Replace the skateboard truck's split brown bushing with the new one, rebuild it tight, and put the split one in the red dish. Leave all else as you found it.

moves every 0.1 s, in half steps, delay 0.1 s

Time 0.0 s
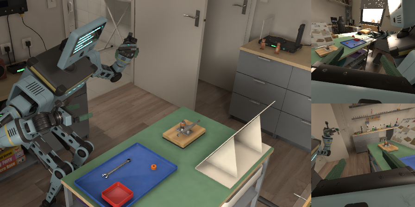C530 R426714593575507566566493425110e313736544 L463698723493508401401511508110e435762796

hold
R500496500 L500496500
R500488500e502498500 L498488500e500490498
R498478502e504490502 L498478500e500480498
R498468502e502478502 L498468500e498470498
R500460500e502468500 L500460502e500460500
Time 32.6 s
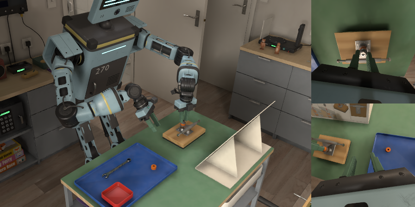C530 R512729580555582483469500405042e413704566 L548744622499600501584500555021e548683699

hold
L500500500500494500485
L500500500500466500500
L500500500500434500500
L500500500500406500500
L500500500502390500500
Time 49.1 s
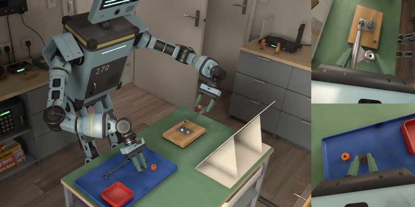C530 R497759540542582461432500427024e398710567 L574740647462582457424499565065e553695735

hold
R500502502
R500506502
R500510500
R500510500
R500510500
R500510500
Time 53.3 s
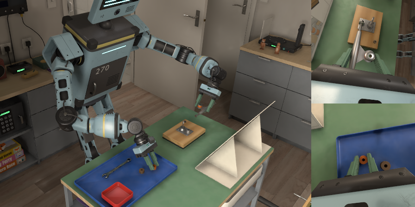C530 R511762547545582465439500421024e410713570 L574740647462582457424499565065e553695735

hold
R500492502
R502476504500498500500
R506452510500492500500
R511430521500486500500
R520430541500484500500
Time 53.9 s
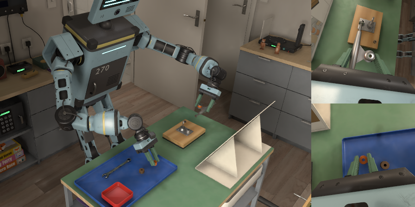C530 R512755549546582467442500418024e410711569 L574740647462582457424499565065e553695735

R535446566500482500500
R544464582500482500500
R548476586500482500500
R548484590500482500500
R548484592500482500500
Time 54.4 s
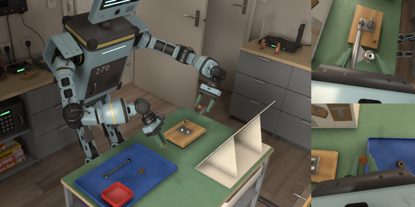C530 R524743571552582476458500409024e421708571 L574740647462582457424499565065e553695735

R548482590500482500500
R548482590500482500500
R548484590500482500500
R548484590500482500500
R548484590502482500500
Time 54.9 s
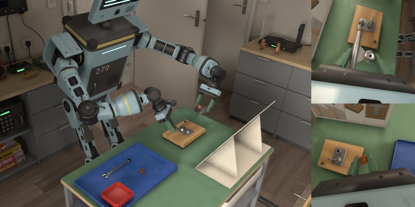C530 R538738597555582486475500403024e437707580 L574740647462582457424499565065e553695735

R548482590502482498500
R544488584500484498500
R539496576500486500500
R531508558500490500500
R518524535500494500500
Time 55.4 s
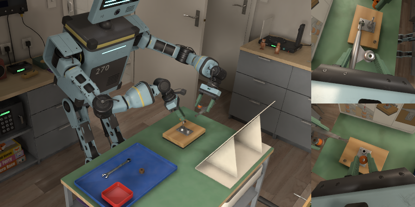C530 R548736617556582494488501401024e448706589 L574740647462582457424499565065e553695735

R507528514
R502514504
hold
hold
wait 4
R500504500
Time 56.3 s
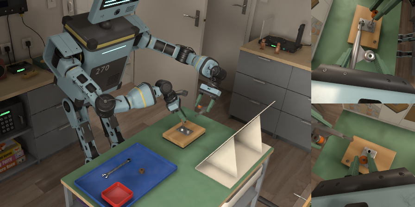C530 R550740620556582495489501401024e450707593 L574740647462582457424499565065e553695735

R500508500
R500510500
R500510500
R500510500
R500510500
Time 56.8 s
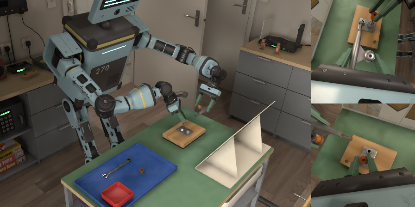C530 R550742620556582494489501401024e450708593 L574740647462582457424499565065e553695735

R500510500
R500510500
R500510500
R500510500
R500510500
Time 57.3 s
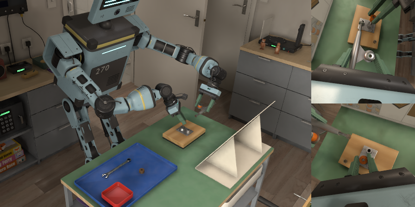C530 R550746620556582494489501401024e449709594 L574740647462582457424499565065e553695735

R500510500
R500512500
R500512500
R500510500
R498510500
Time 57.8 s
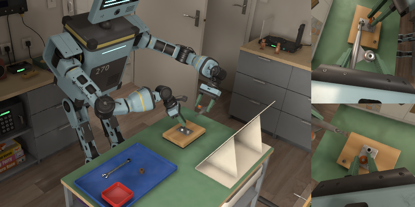C530 R550748620556582494489501401024e449710594 L574740647462582457424499565065e553695735

R500512500
R500512500
R500510502
R500510500
R500506500
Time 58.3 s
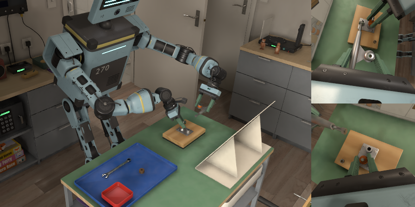C530 R550751620557582494489500401024e448711595 L574740647462582457424499565065e553695735

hold
hold
R500506500502500500514
hold
hold
R500498500
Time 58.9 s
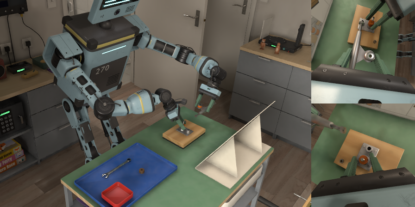C530 R550752620557582495489501401038e448712595 L574740647462582457424499565065e553695735

R496488500
R492474500
R482454497500502500500
R466434492500506502500
R447442474500524502500
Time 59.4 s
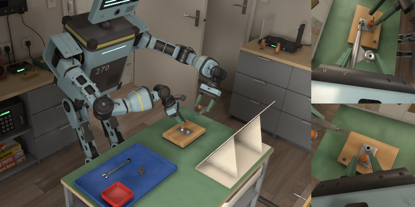C530 R546742619556582494487501401038e447709591 L574740647462582457424499565065e553695735

R432472445500548502500
R423498424502564502500e459514472
R422508416502570500500e462496464
R422512416500570502500e468476454
R420512416500570502500e472464453
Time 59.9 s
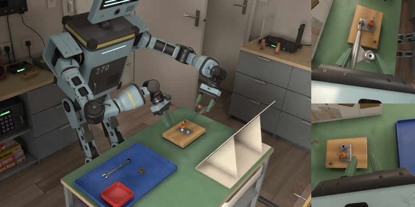C530 R526740600544583466437502422038e437708581 L574740647462582457424499565065e553695735

R418514418502572502500e474460455
R416510418502572502500e476454459
R416512418502570504500e476454461 L489500487
R416512420502570502500e476454465 L472500467
R414512422502572502500e474456467 L454500448
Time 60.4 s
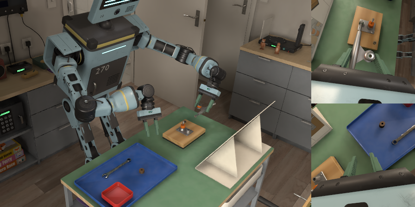C530 R506742581517584449404502471038e431699571 L572740645462582457424499565065e553695735

R415510424500570502500e473454469 L445498435500502500500
R417510426502570504500e473456473 L439500431
R417508428502570502500e471458475 L441500431
R421512432502566502500e467478480 L443500435
R427520439502558502500e465502486 L445504441
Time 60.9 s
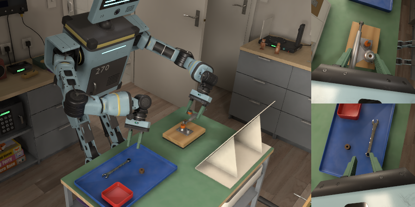C530 R480746559478585452409500542038e421686562 L555740625461582458425498566065e551698721

R440530449500546502500 L460510454
R454544462500534500500 L479522475
R467550472500520500500 L492522492
R479548483500508500500
R488536491500502500500 L500502500
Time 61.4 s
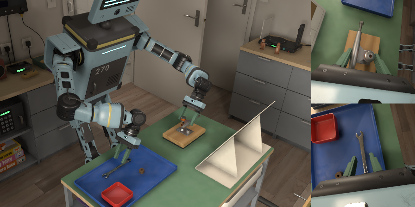C530 R469757549465585460425500566038e414691561 L549744619462582457425499566065e549700716

R494518496
R500504498500500500500 L500500500500502500500
hold
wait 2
L500500500
L502504500
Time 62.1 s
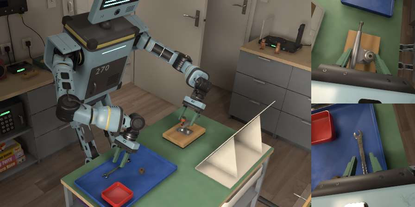C530 R468759548465585461425499566038e414692562 L549744619461582458425499566065e549700716

L502508500
L502508500
L500508500
L500510500
L500510500
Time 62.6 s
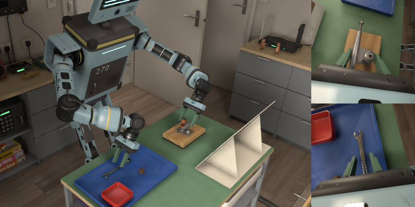C530 R468759548465585461425499566038e414692562 L550747619461582458425499566065e548701715

L500510500
L500508500
L500508500
L502510500
L502510500
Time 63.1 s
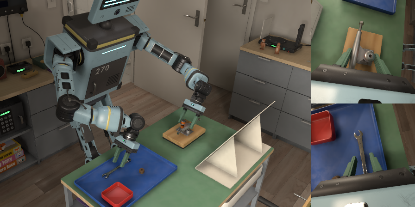C530 R468759548465585461425499566038e414692562 L550749619461582458425499566065e548702715

L500510502
L500510502
L500508500
hold
hold
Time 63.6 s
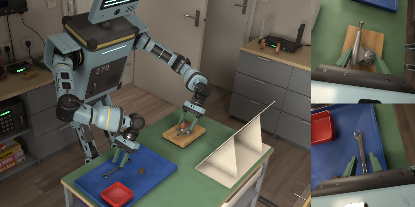C530 R468759548465585461425499566038e414692562 L550752619461582458425499566065e547703715

L500502500500500500511
hold
hold
hold
L500494500
L500470500
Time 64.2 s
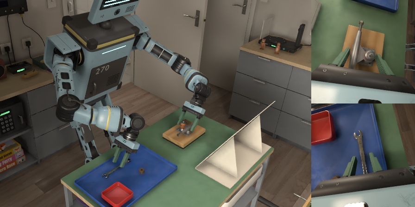C530 R468759548465585461425499566038e414692562 L550752619461582458425499566076e547703715

L500446502502494500500
L499448512518474505500
L501464524535450512500
L502484536546434510500
L504500542550424506500
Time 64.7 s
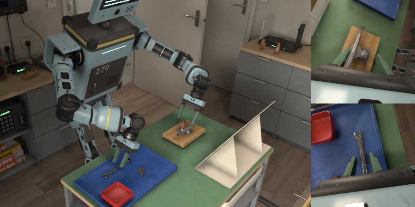C530 R468759548465585461425499566038e414692562 L550741622468587463411485543076e551696718

L504504544548418504500
L504504544546416500500
L504504544542414496500
L504506544538410492500
L504512542533406489500
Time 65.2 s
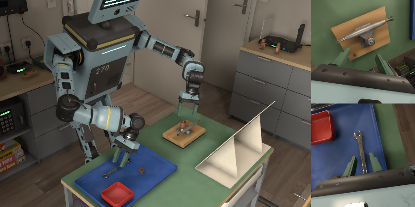C530 R468759548465585461425499566038e414692562 L551742633486598484407482468076e552693719

L504520536529406487500
L503526524518418491500
L500524510506436496500
L500516502502462500500
L500506500500486500500
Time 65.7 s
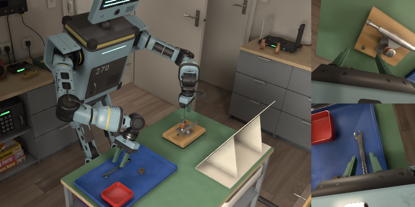C530 R468759548465585461425499566038e414692562 L552748641500600500461500408076e551695718

hold
L500500500500500500500
hold
hold
L500518500500490500460
L502538500502480500460
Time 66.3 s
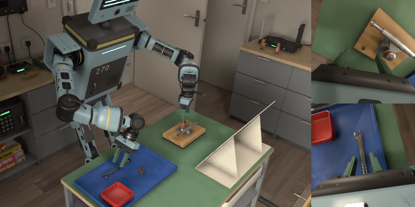C530 R468759548465585461425499566038e414692562 L552749641500600500467500406068e551696718

L502540502502480500460
L502528500500484500470
L502522500500490500500
L500518500500494500500
L498510500500496500500
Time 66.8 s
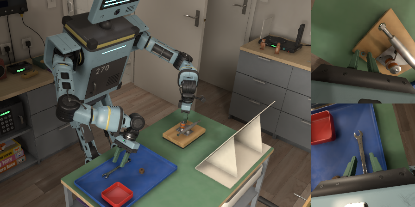C530 R468759548465585461425499566038e414692562 L552758642500600501479501402023e549700718

hold
L500500500
hold
hold
L500500500500500500483
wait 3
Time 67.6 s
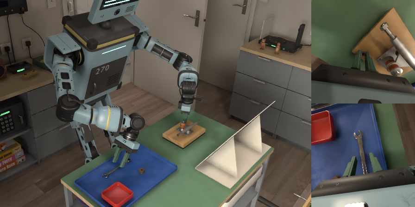C530 R468759548465585461425499566038e414692562 L552758642500600501480501402012e549700718

L500492500500496500500
L500478498500490500500
L500458496500470500500
L498438494500440500500
L495428482500418500500
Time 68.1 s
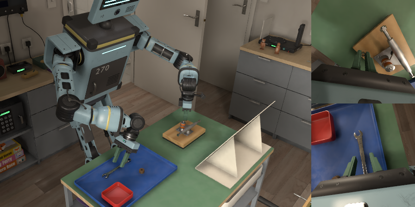C530 R468759548465585461425499566038e414692562 L552749641500600501505501400012e550698717

L490430461500406500500
L485448441502402500500
L481474425502404500500
L483498431500422500500
L488518455500448498500
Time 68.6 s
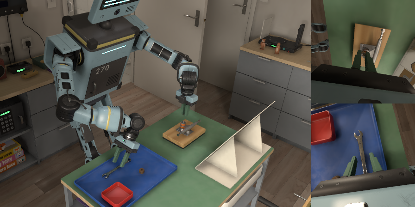C530 R468759548465585461425499566038e414692562 L548738625499600501579502438012e545695700

L495520478498472498500
L498512492
L500502500500498500500
hold
L500500500
hold
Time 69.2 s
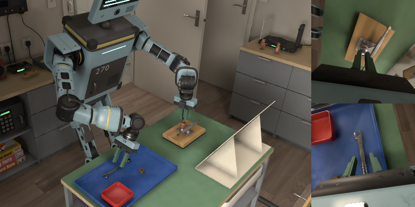C530 R468759548465585461425499566038e414692562 L548741622500600501586501449012e544697698

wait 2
L500502500
L500506498498500502500
L502510498
L502510500
L500508500
L500508500
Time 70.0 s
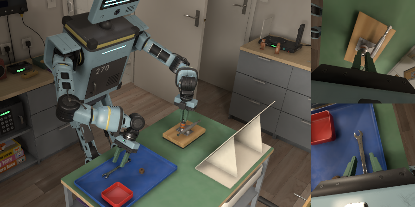C530 R468759548465585461425499566038e414692562 L548743622499600500586501449012e543698698

L500506500
L500506500
L500500500
hold
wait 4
L502500500500534500500
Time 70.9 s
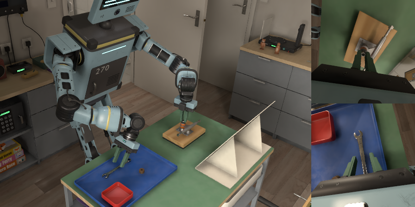C530 R468759548465585461425499566038e414692562 L548744622499600500586501449012e543698698

L502500500498570500500
L502500500498590500500
L502500500498602500500
L502500498498608498500
L502500498498610498500
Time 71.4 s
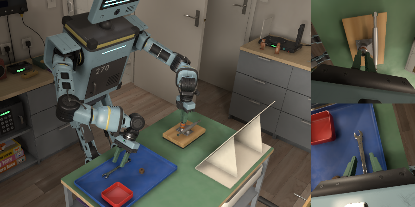C530 R468759548465585461425499566038e414692562 L548744622499600500528501404012e545694699

L502500498498610500500
L502500498498610500500
L502500498498610498500
L502500498498610500500
L502500498498610500500
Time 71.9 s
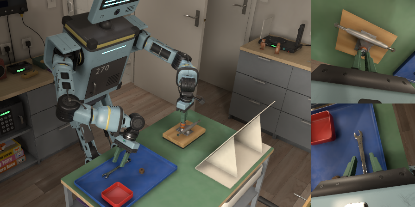C530 R468759548465585461425499566038e414692562 L548744622499600501439500421012e546691699

L502500498496608500500
L502500498496610500500
L502500498498612500500
L502500498498610500500
L502500498498610500500
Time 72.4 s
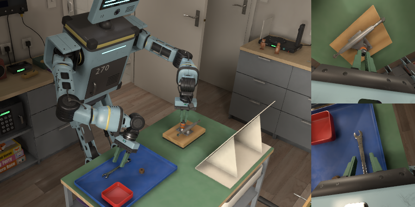C530 R468759548465585461425499566038e414692562 L548744622499600501403499523012e548687699

L502500498498610500500
L502500498498610500500
L502500498498608500500
L502500498498610500500
L502498498498610500500
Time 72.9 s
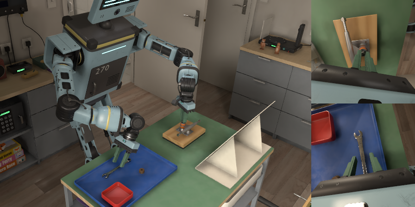C530 R468759548465585461425499566038e414692562 L548744622499600501471499596012e548684699

L502498498496610500500
L502498498496610500500
L502500498498610498500
L502500498498610498500
L502500498498602498500
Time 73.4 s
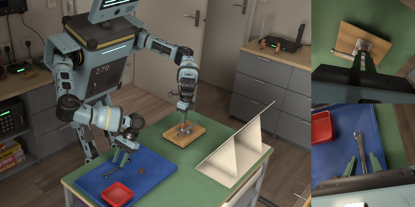C530 R468759548465585461425499566038e414692562 L548744622499600500560500580012e549683699

L502498498498564500500
L502498498500522500500
hold
hold
L500500500500500500500
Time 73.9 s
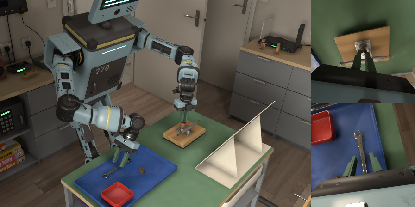C530 R468759548465585461425499566038e414692562 L548744622499600501591501541012e549682699

hold
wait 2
L500500498500464500510
L502500498500430498509
L500500498500408500500
L500500500500394500500
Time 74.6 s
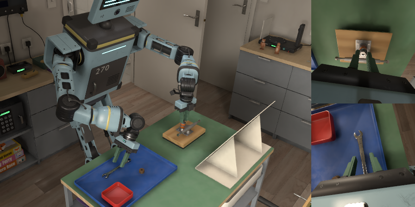C530 R468759548465585461425499566038e414692562 L548744622499600500572500570021e549682699

L500500500502386500500
L500498500502384500500
L500500500500384500500
L500500500500382500500
L500500500502380500500
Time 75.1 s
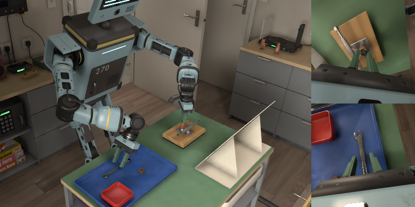C530 R468759548465585461425499566038e414692562 L548744622499600500460500592021e548685699

L500500500502382500500
L500500500500382500500
L500500500500384500500
L500500502502384500500
L500500500502382500500
